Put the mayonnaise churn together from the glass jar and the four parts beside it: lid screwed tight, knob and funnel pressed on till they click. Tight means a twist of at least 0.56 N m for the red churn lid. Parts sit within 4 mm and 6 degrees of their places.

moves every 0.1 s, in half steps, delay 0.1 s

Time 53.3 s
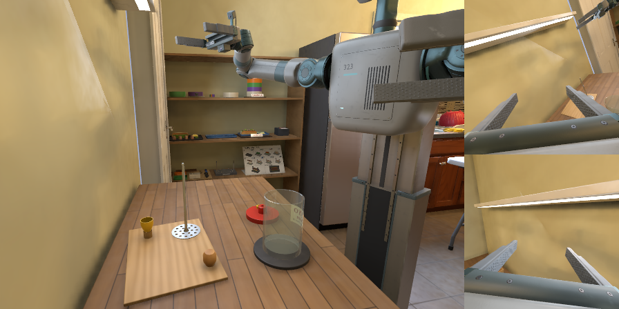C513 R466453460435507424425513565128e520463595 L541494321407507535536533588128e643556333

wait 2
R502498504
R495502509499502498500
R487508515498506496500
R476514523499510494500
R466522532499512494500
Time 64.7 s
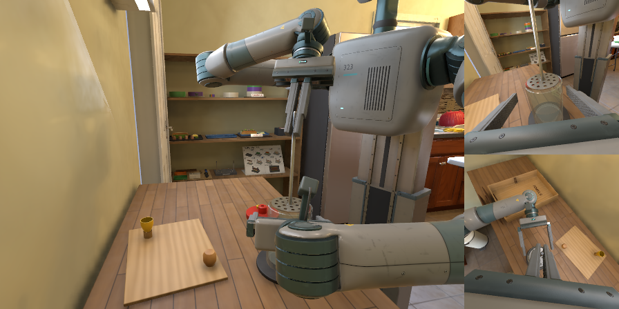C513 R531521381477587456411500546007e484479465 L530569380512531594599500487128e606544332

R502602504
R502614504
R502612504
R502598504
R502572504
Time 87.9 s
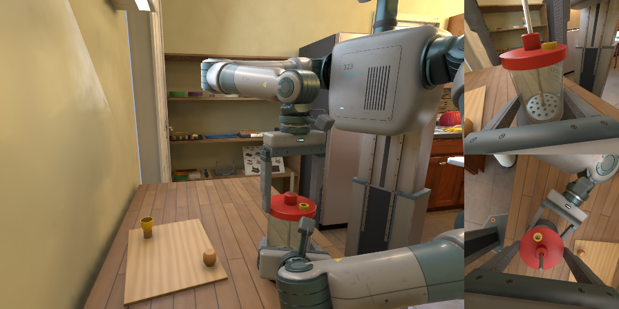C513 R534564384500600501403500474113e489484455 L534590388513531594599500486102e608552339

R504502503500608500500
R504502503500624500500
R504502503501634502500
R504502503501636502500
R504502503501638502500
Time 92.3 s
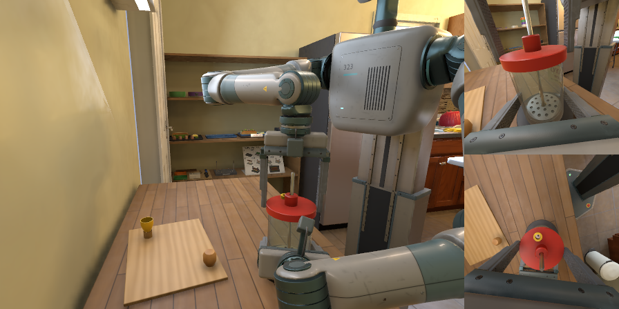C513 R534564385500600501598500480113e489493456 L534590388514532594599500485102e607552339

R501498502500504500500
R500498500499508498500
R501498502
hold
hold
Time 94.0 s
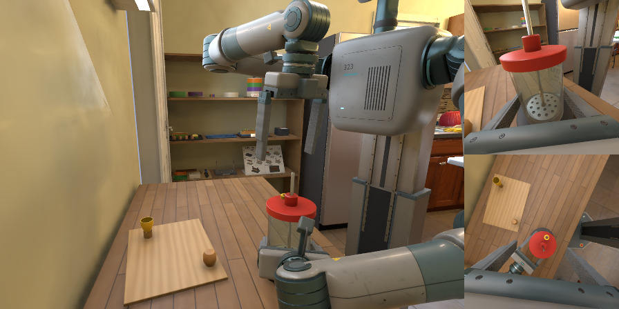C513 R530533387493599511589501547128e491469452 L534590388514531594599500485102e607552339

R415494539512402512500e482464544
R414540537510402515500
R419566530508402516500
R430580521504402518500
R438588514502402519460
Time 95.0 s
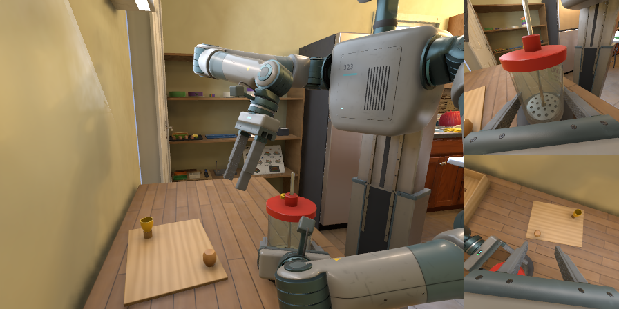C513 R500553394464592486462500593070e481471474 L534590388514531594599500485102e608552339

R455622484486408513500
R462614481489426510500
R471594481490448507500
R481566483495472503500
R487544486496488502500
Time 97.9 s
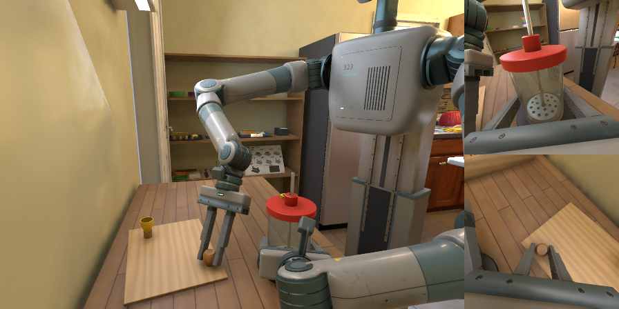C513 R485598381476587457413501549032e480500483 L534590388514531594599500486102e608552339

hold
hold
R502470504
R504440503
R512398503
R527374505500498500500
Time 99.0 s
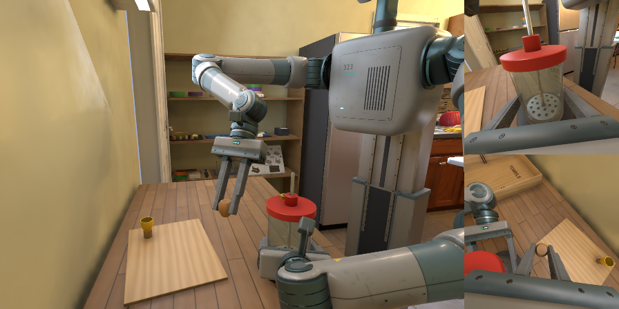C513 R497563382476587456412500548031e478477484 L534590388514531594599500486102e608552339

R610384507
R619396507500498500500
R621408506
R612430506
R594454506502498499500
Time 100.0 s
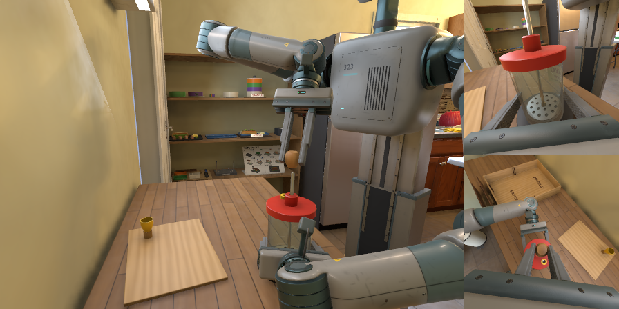C513 R533537383477587456411500546031e486456467 L534590388514531594599500486102e608552339

hold
R500500504
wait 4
R501500502
R500504500
R499508498
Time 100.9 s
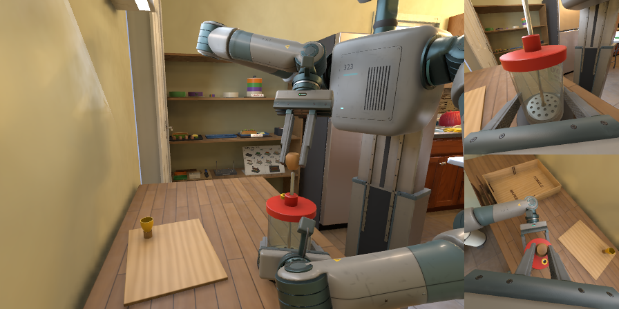C513 R533538383477587456411500546031e486457466 L534590388514531594599500486102e608552339

R500512500
R499512503
R500512504
R500510504498500501500
R499512503
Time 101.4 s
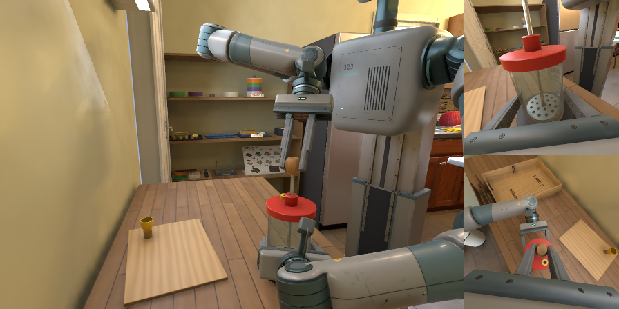C513 R533541383477587456411500546031e486459465 L534590388514531594599500486102e608552339

R501512502
R501512502
R502512504
R500512504
R500512504
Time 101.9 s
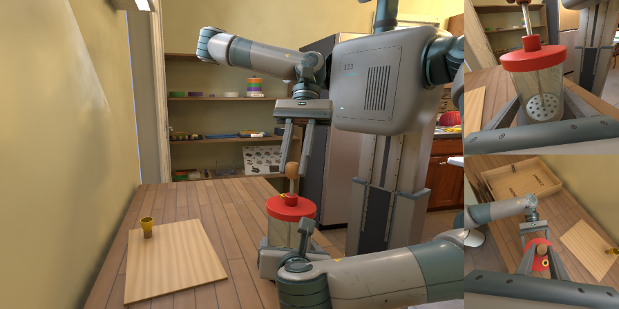C513 R533543383477587456411500546031e486461464 L534590388514531594599500486102e608552339

R500516504
R500518504
R500524504
R500528504
R499500503500500500500 L501498502500500500500
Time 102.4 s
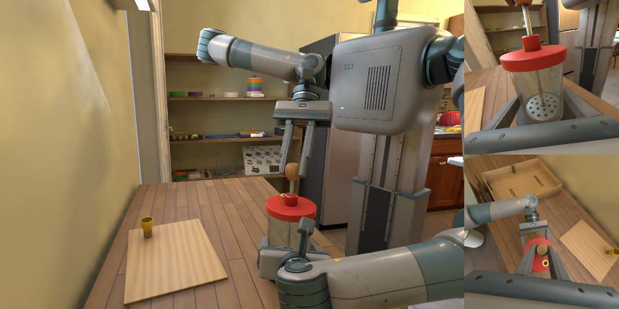C513 R533544383476586455411500546031e486462464 L534590388514531594599500486102e607552339

R500500504504500498500
R499498503504500498500
hold
R502500504
hold
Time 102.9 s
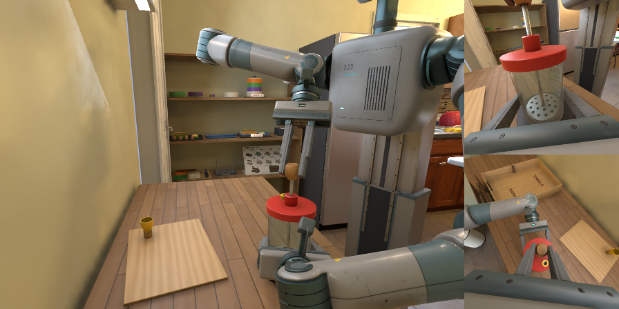C513 R533544383477586455411500545031e486462465 L534590388514531594599500486102e608552339

hold
R502496504502500499500
R502492504
hold
hold
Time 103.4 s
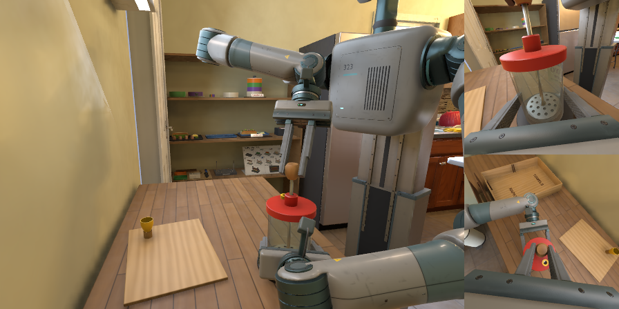C513 R533544383477587455411500546031e486461464 L534590388514531594599500486102e608552339

hold
R502496504
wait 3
R501502502
R501508502500500500529
R502508504
R500506504
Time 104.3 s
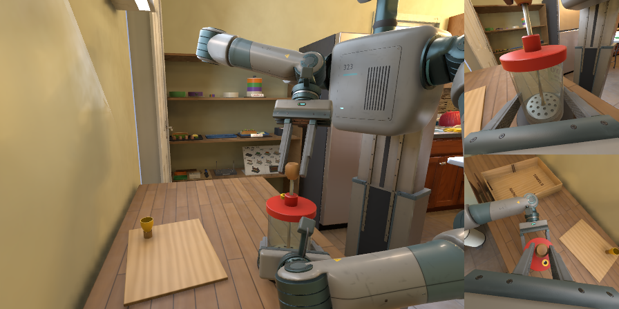C513 R533544383477587456411500546052e486461464 L534590388514531594599500486102e608552339

hold
hold
hold
R502494504
R504474509
R504446518
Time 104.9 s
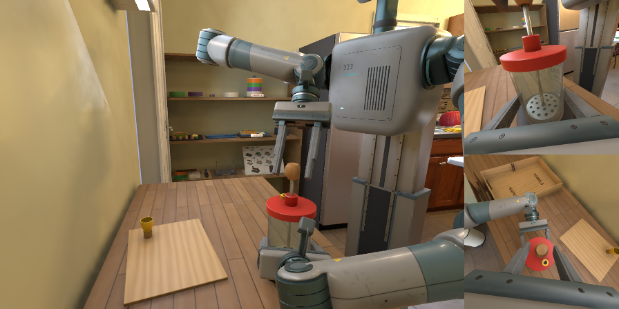C513 R533545383477587456411500546060e486462465 L534590388514531594599500486102e608552339

R498410532
R482386546500502500510
R454386565500506500500
R424408577500510500500
R393450581500512500500
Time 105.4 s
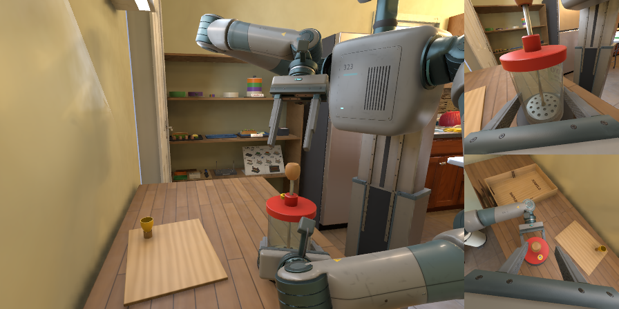C513 R530527390476587456411500547070e485448475 L534590388514531594599500486102e608552339

R374488579500514500500
R366524572500516500500
R365548565500518500500
R368564557500520500500
R370574552501520502500
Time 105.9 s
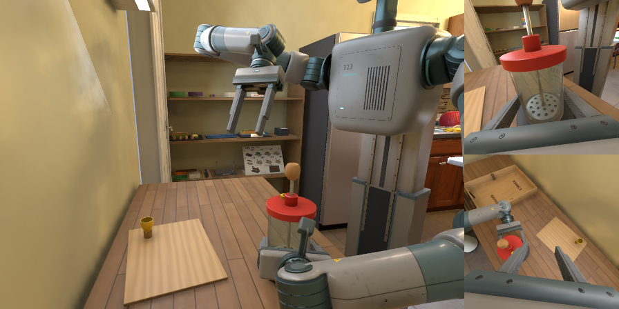C513 R504524405473587458417501555070e479451505 L534590388514531594599500486102e608552339

R373580546499520503500
R378588541499520503500e493562554
R380594536499520503500
R382598532499518503500
R384602527499518503500
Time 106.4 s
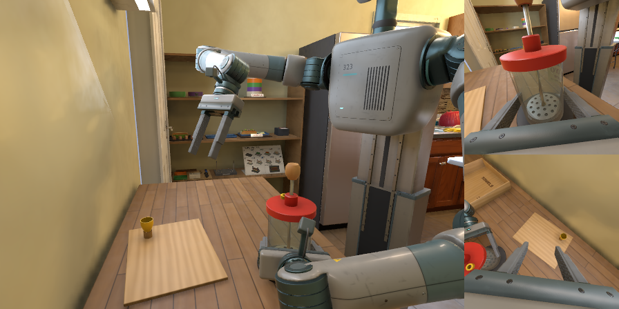C513 R476542415466586463426500567070e476465520 L534590388514531594599500486102e608552339

R389606523499516503500
R393608514498516501500
R402608508498514501500
R420596499
R439578494499506503500
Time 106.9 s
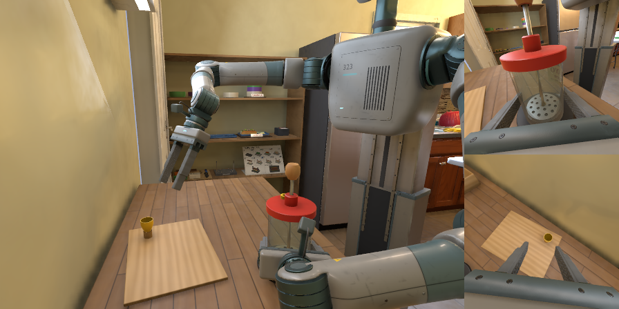C513 R452566419462586467435500576070e476479522 L534590388514531594599500486102e608552339

R463554489
R480536490
R489520492
R493512495
hold
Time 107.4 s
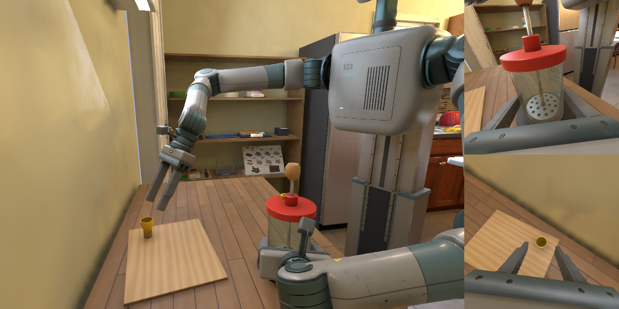C513 R442578418460586468437500577070e475487518 L534590388514531594599500486102e608552339

hold
hold
hold
R503498501
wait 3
R492518493
R483538484
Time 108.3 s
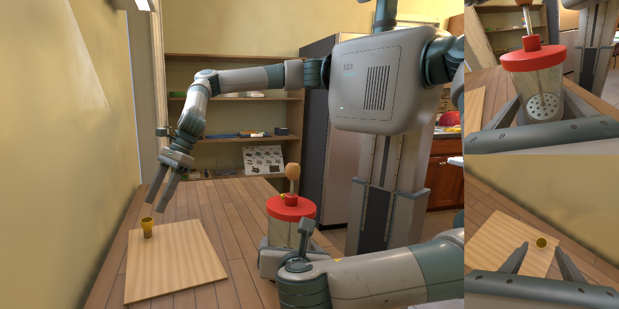C513 R442579417460586467437500577070e475487517 L534590388514531594599500486102e608552339

R478554477
R479552479
R484540485e501520466
R487528491e501516470
R492516493
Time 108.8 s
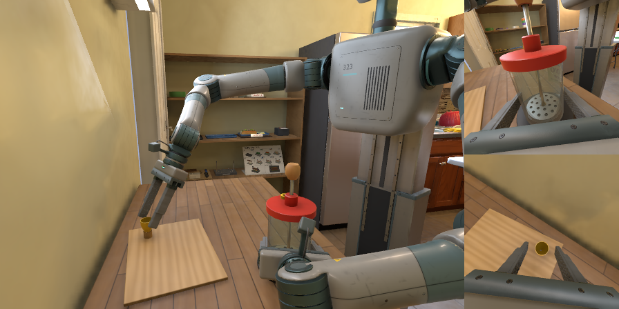C513 R437590413460586468437500577070e476493511 L534590388514531594599500486102e608552339

R496512495
hold
hold
hold
R503498501500500500460
R503498501500500500460
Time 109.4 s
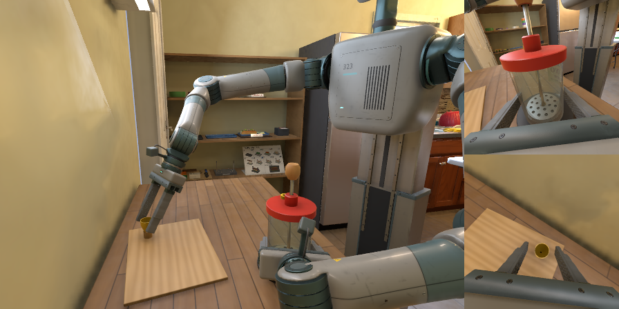C513 R436592412460586468437500577070e476494509 L534590388514531594599500486102e608552339

R503498501500500500460
R501498502500500500480
hold
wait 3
R503476501
R507452501
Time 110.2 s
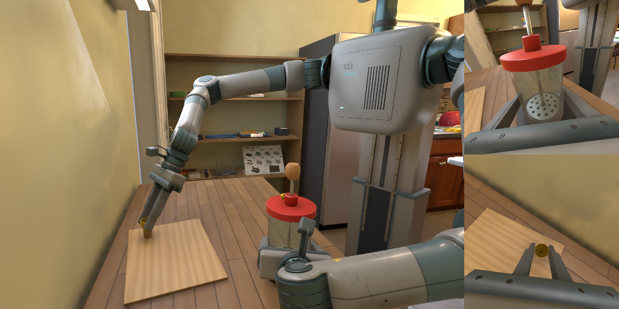C513 R436592412460586468437500577035e476494509 L534590388514531594599500486102e608552339

R532430498500494500500
R567426496500488500500
R605426492500482500500
R631430490500476500500
R645434488502472499500
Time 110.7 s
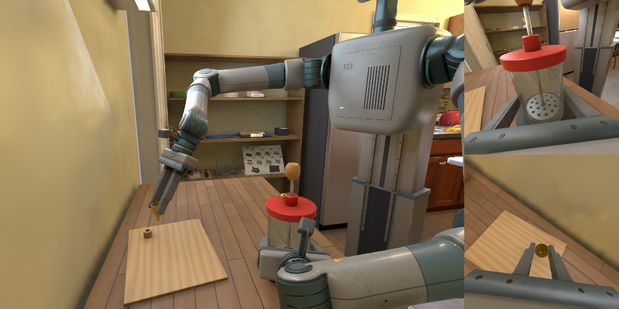C513 R448578411462586464431500573035e475487513 L534590388514531594599500486102e608552339

R650438488502470499500
R652442484501468497500
R654444483499466498500e497470484
R656446482499466498500e499468474
R658448481500466500500
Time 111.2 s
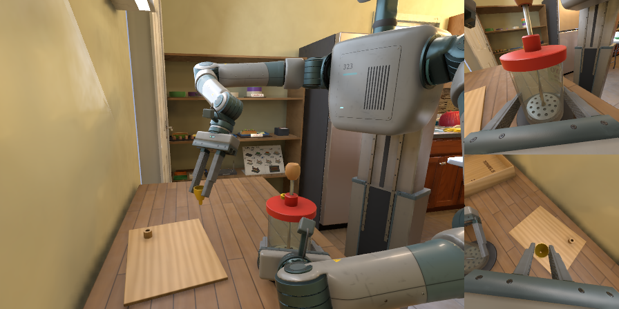C513 R480565408471586457417500555035e475480514 L534590388514531594599500485102e608552339

R656450482502468499500
R657452480502468499500
R654454479501470497500
R649458477499474498500
R626466477499480498500
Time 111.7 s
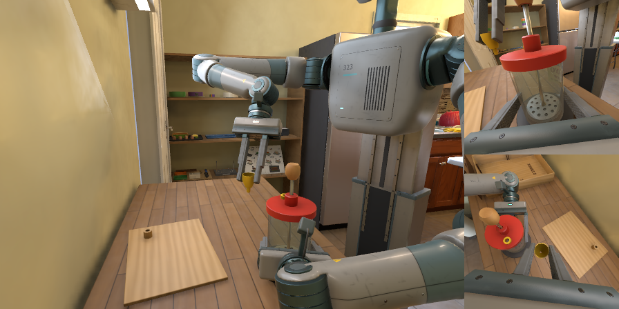C513 R513555404482586452406499534035e475474503 L534590388514531594599500485102e608552339

R600474478500488500500
R569484482
R544490485500498500500 L499500503
R525496488
R514500491
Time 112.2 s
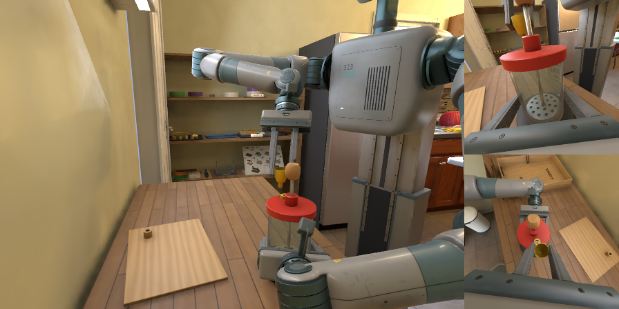C513 R530550400485586451404499528035e477472486 L534590388514531594599500485102e608552339

hold
hold
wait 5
R500498500
R500498496
R500498491
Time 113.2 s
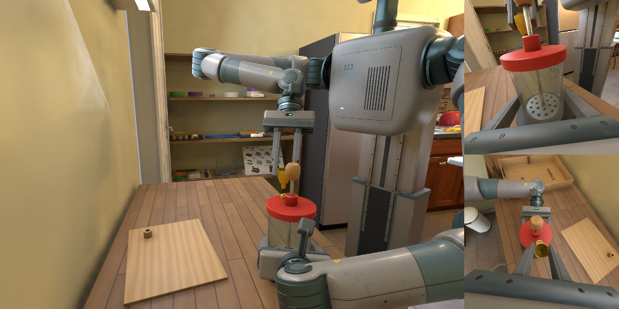C513 R532550399486586451404500527035e478472484 L534590388514530594599500485102e607552339

R500498487
R500498487
R500498487
R499498489
R499500489
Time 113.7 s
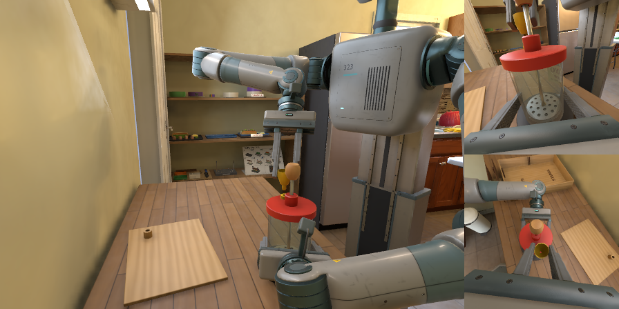C513 R532550396486586451404500527035e478472481 L534590388514530594599500485102e607552339

R499500489
R501500488
R501500488
R499500489
R500502491
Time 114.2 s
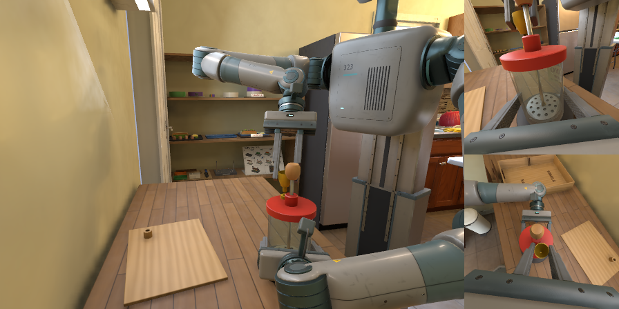C513 R532551393486586451404500527035e479472479 L534590388514530594599500485102e607552339

R500506496
R501510497
R500512500
R501512502
R501512502
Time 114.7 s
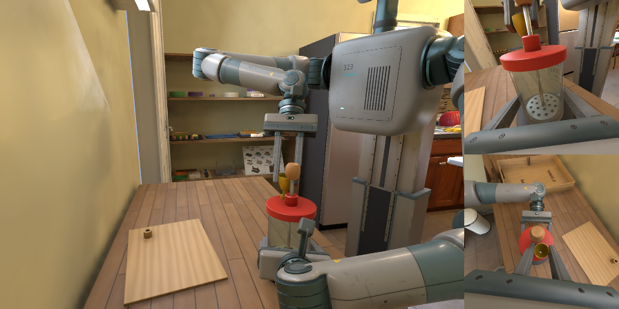C513 R531552391486586451404500527035e479473478 L534590388514530594599500485102e607552339

R502514504
R501514502
R502514504
R501512502
R501512502
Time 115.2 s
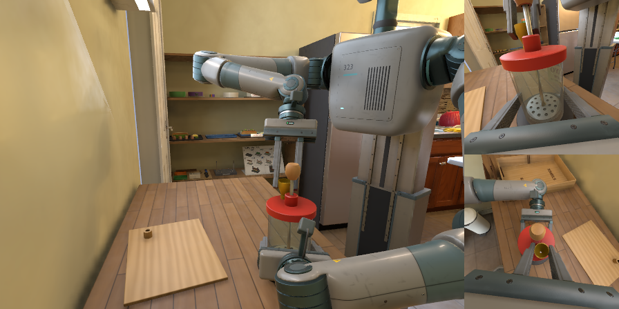C513 R532555391486586451404500527035e479476478 L534590388514530594599500485102e607552339

R499516503
R499520503
R499524503
R499528503
R500500500500500500500 L500500500500500500500
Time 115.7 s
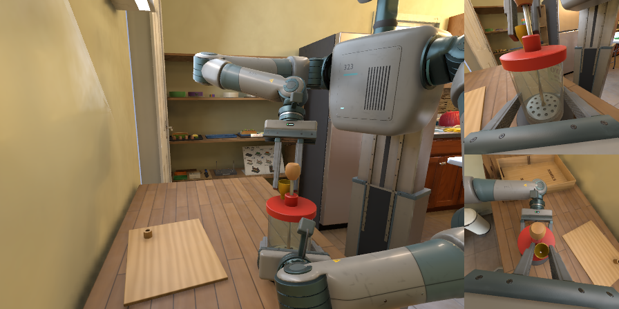C513 R532556391485585450404500527035e479477478 L534590388514530594599500485102e607552339

R501500502502500499500
R501498502504500498500
hold
hold
hold
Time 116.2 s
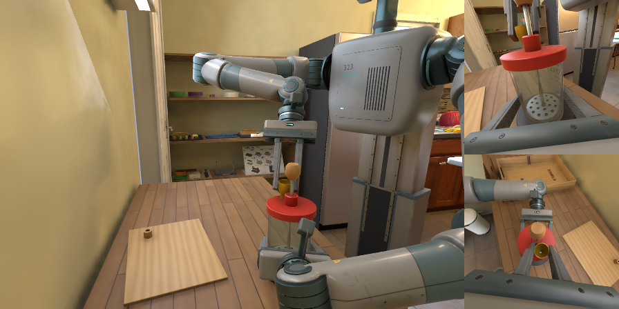C513 R531556391486585450404500527035e479477478 L534590388514530594599500485102e607552339

R501498502502500499500
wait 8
L501498502
hold
hold
hold
R501498502500500500521 L501500502500500500526
L500500500
